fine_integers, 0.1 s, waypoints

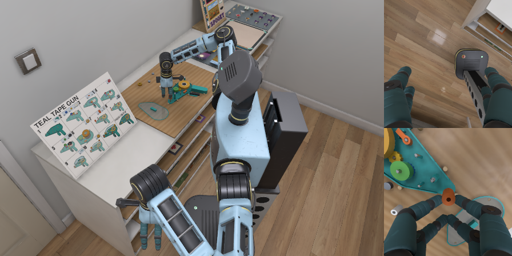R 348 -482 66, 0 0 -100, -18 98 -1, 15, tips 18 -15 130, 19 16 131, -19 4 131, -19 -7 130. L 302 329 297, 0 0 -100, 0 -100 0, 112, tips 19 66 131, 19 -66 131, -19 -66 131, -19 66 131. Base. Camera 227 640 1064, -2 -66 -75, -100 -3 6
34762,-48188,6606,-2768,31264,-79,1478,1849,-1471,13047,1857,1627,13073,-1857,434,13066,-1857,-669,13033,30249,32924,29724,-31412,-8,28,11170,1857,6610,13105,1857,-6606,13105,-1857,-6606,13105,-1857,6613,13102,0,0,0

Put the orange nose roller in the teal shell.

34753,-48114,5949,-2678,31351,49,20,1849,-587,12745,1857,128,12475,-1857,-952,12372,-1857,624,12457,30256,32868,29738,-31413,-13,32,11170,1857,6610,13105,1857,-6606,13105,-1857,-6606,13105,-1857,6613,13102,-6,-12,-1
